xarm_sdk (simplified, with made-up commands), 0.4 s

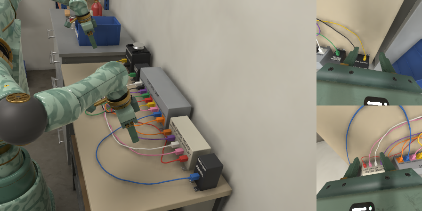R 447 -345 140, 35 0 -94, -1 100 0, 60. L 451 361 143, 32 1 -95, -1 100 0, 61. Base. Camera 211 -1010 705, 36 76 -54, 93 -35 12
right.set_servo_cartesian([446.8, -344.5, 139.8, 180.0, 20.3, -179.4])
right.set_gripper_position(462)
left.set_servo_cartesian([451.1, 361.4, 143.4, 179.8, 18.7, -179.4])
left.set_gripper_position(468)
base.move(0.0, 0.0, 0.0)

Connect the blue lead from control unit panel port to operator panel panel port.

finish()
